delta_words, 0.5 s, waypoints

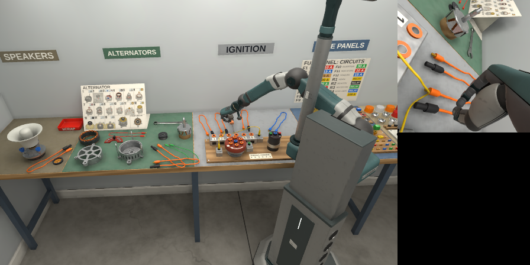R 161 947 1446, 14 94 31, -93 1 38, 0, tips 16 38 121, 18 53 121, 6 44 72. Base. Camera 1895, -1 58 81, 100 2 0

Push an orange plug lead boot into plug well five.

R left 2 down 29 near 1 tipaway 0 open 17t498486504i497516504m500500503
